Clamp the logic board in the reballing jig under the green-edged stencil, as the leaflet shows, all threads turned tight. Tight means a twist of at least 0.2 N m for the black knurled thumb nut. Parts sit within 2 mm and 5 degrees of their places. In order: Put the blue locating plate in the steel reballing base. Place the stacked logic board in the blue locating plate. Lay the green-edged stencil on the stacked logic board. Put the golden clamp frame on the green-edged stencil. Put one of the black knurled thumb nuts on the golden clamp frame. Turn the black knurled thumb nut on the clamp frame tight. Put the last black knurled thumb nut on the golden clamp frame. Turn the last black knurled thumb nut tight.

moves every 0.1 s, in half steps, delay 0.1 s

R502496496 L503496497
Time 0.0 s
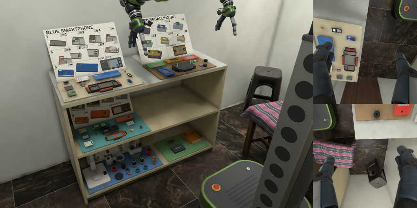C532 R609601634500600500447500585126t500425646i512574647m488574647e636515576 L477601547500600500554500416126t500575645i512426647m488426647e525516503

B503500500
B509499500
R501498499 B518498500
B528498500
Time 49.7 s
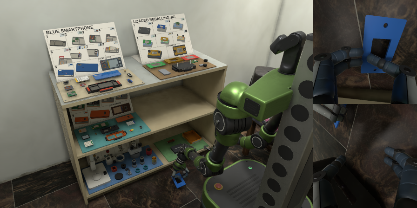C532 R587819557454579459533558575081t500451646i512549647m488549647e659737533 L543832543523597496408521468006t500512629i512489630m488489630e571737477

L508474479500480459500
L508474485501482458500
L507474488503482459500t500492494m500504499
L507472490506484459500
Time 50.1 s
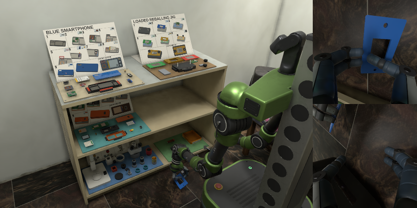C532 R587819557454579459533558575081t500451646i512549647m488549647e659737533 L545827540548588500421544457006t500512629i512489630m488489630e568737476

L507472493508484459500
L506470495511484459500
L503468497514486459500
R499498499 L503466497517486460500
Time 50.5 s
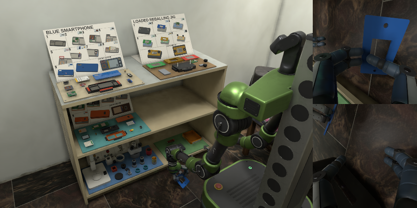C532 R587819557454579459533558575081t500451646i512549647m488549647e659737533 L547822539566574510437563454006t500512628i512488631m488488631e565737475

R493494498500500503500 L500462500521488461500
R486490497498502504500 L499460501524488461500
R473482492497502508500 L494458503525488463500
R461476487495504513500 L493456504527488464500
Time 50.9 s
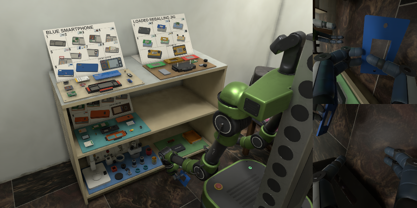C532 R585818557452578459532559574081t500451646i512549647m488549647e658737533 L547816540580556524456580459006t500512628i512488631m488488631e562737473

R447468481494504517500 L489454502529488467500
R440460480491506520500 L486452502532488467500t500493496m500506497
R434454477489506521500 L483448502535488470500
R434452477489506521500 L482446501538490470500
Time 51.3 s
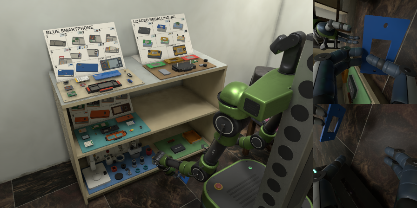C532 R576812554444571457528565570081t500451646i512549647m488549647e657737533 L545808540586535537474592472006t500512628i512488631m488488631e560737471

R436452475488506522500 L477446499539490474500
R437450474487506521500 L476444498540490476500
R440450474487506521500 L473444495542488477500
R441448473487506521500 L472442493545488480500
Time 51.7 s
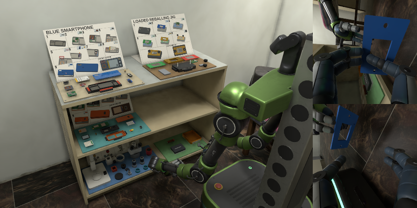C532 R565804549435561454523573565081t500451646i512549647m488549647e655737532 L541798541587513548489599493006t500512628i512488631m488488631e558737469

R444446473485506519500 L469442490546488482500
R444446473485506519500 L466440488549488485500
R447446473484506518500 L467438485549488487500
R449446471482506519500 L467440482546488490500
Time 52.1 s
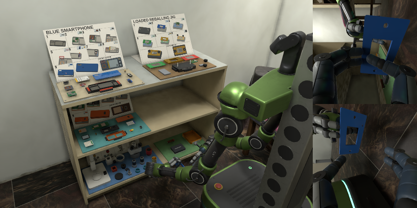C532 R557796545429552452518579559081t500451646i512549647m488549647e653737531 L537790539584494553497599515006t500512628i512488631m488488631e557737467

R453446473484506518500 L471446483540490493500
R457448475482506516500 L476456484533490494500
R463456478485504514500 L485468490523494498500
R472464482488504511500 L492482494513496499500
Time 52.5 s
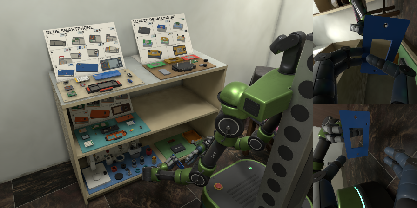C532 R548787540423539450511586550081t500451646i512549647m488549647e652737530 L532780536580479555499593537006t500512628i512488631m488488631e556737465

R481476488491502508500 L497490497507498499500
R490484493
hold
hold
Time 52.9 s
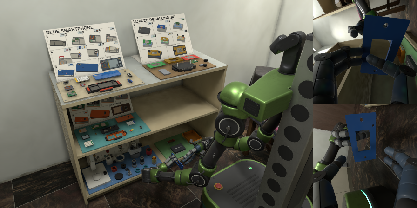C532 R546784539421535449509588546081t500451646i512549647m488549647e651737530 L531779536580477555499592540006t500512628i512488631m488488631e556737465

L500498500
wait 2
R499500499
R497498497 L500496500501500499500
R493498496500500503500 L499494499504502496500
R490498493498500504500 L499490499506504492500
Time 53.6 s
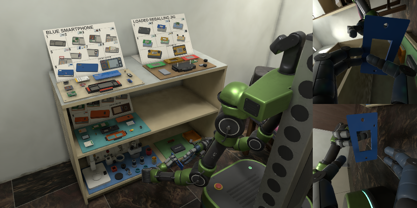C532 R545783538421534449509588546081t500451646i512549647m488549647e650737530 L531779536580476555500591540006t500512628i512488631m488488631e556737465

R486498491 L497490497509504489500
R483498488496500504500 L499488499509504489500
R483498488 L499490499507504490500
R483502488
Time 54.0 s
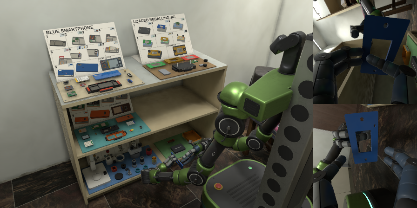C532 R543783537420532449507589545081t500451646i512549647m488549647e648736531 L531778536579469552506589544006t500512628i512488631m488488631e553736467

R483504488
R483504488
R485504490 Lt500494497i500506496m500506496
R485504490
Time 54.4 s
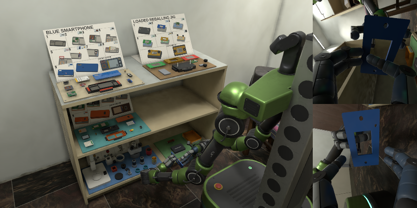C532 R540784535420531449506590544081t500451646i512549647m488549647e646735531 L531777536579467551508589546006t500512628i512488631m488488631e552736467

R485504490
R486504491
R490504493
hold
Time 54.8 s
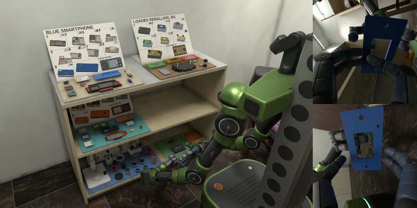C532 R538785533420531449506590544081t500451646i512549647m488549647e643734532 L531777536579467551508589545006t500512629i512489630m488489630e552736467

R497500497
hold
hold
hold
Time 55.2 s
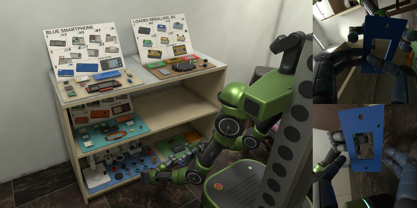C532 R537785533420531449506589544081t500451646i512549647m488549647e643734532 L531777536579467551508589545006t500512629i512489630m488489630e552736467

R500498500501500499500
R500496500503500497500
R503496500507502493500
R503496500510502490500 L500498500
R504496502509504489500
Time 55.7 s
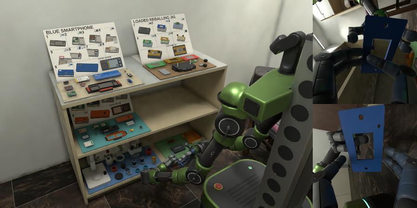C532 R537785533421535450510588547081t500451646i512549647m488549647e645735530 L531777536579467551508589545006t500512629i512489630m488489630e552736467

hold
Lt500493495i500505498m500505498
R500498500501500499500
R500498500
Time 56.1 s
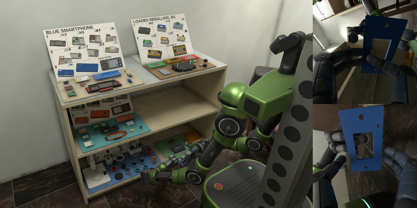C532 R538785533422539452513586549081t500451646i512549647m488549647e647736529 L530777536579467551508589545006t500512629i512489631m488489631e552736467

hold
hold
R500498500499500501500t500507500i500492500m500492500
R500500500498500504500t500511500i500488500m500488500
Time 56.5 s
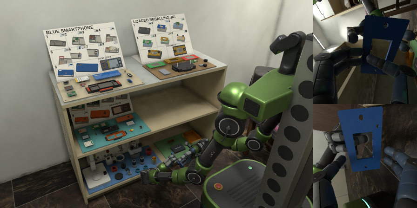C532 R538785533422539452513586549081t500451646i512549647m488549647e647736529 L530777536579467551508589545006t500512628i512488631m488488631e552736467

R500500500496498507500t500511500i500488500m500488500
R500500500496498507500t500502500i500499500m500499500
Rt500502499i500498500m500498500
Rt500508498i500494499m500494499
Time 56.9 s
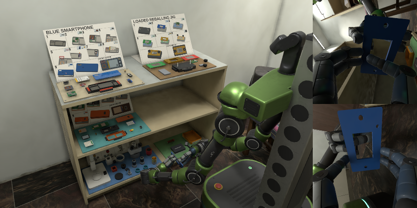C532 R537785533421536450510587547064t500459646i512540647m488540647e645735530 L530777536579467551508589545006t500512628i512488631m488488631e552736467

Rt500514498i500489499m500489499
hold
Rt500515498i500486499m500487499
Rm500487498
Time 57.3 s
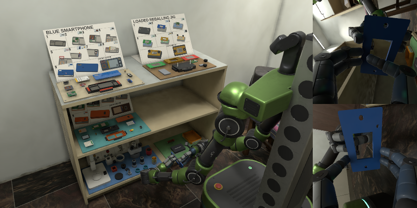C532 R537785533421535450510588547061t500461645i512539647m488539647e645735530 L531777536579467551508589545006t500512628i512488631m488488631e552736467

Ri500487498
hold
hold
Rt500507499i500494499m500494499
Rt500501500i500501500m500501500 Lt500494497i500506496m500506496
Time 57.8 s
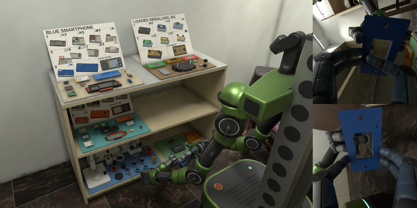C532 R537785533421535450510588547060t500461645i512538647m488538646e645735530 L530777536579467551508589545006t500511628i512488631m488488631e552736467

Rt500497500i500505500m500505500
Rt500495500i500507501m500506501
Rt500495500i500506500m500506500
hold
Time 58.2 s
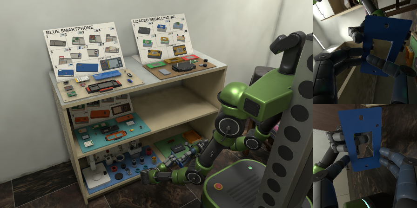C532 R537785533421535450510588547064t500459645i512540647m488540647e645735530 L530777536579467551508589546006t500512628i512489631m488488631e552736467

Rm500503500
Ri500501500m500501500
R500500497499498501500t500499500
R499500499497498503500
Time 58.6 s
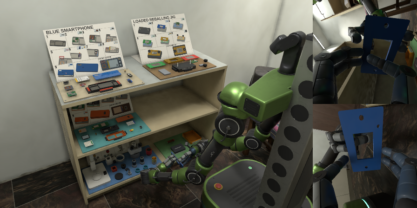C532 R537785533421535450510588547070t500456645i512543647m488543646e645735530 L531777536579467551508589545006t500512629i512489630m488489630e552736467

R499500499494496505500
R499502499494496508500
hold
hold
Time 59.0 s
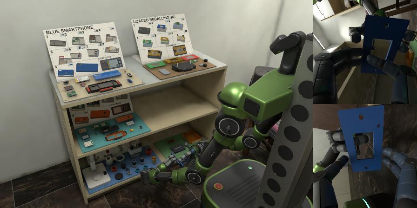C532 R537785533421531448505589545070t500456645i512543647m488543646e641733533 L530777536579467551508589545006t500512629i512489630m488489630e552736467

hold
hold
hold
Rt500506500i500492500m500491500
Ri500490500m500490500
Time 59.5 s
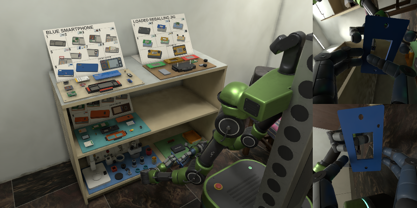C532 R537785533421531447505589544064t500458645i512540647m488540647e641733533 L530777536579467551508589545006t500512629i512489630m488489630e552736467

Ri500495500m500495500
Ri500499500m500499500
Rt500508499i500495499m500495499
Rt500514499i500490499m500490499
Rt500515498i500488499m500488499
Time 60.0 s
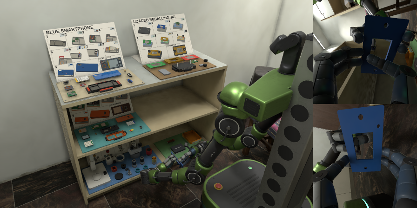C532 R537785533421530447505590544061t500461645i512539647m488538646e641733533 L530777536579467551508589545006t500512629i512489630m488489630e552736467

Rt500515497i500488498m500488498 Lt500492495i500504498
Rt500516497i500490499m500490499 Li500502500m500504499
Rt500511499i500495500m500495500
Rt500508499i500499500m500498500
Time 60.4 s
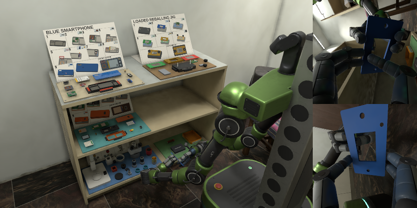C532 R537785533421530447505589544044t500467645i512528646m488529646e641733533 L531777536579467551508589546006t500514630i512491629m488490629e552736467

Rt500506499i500501500m500500501
R500498500t500505499m500501500
hold
Rm500499500 Lt500490493m500503499
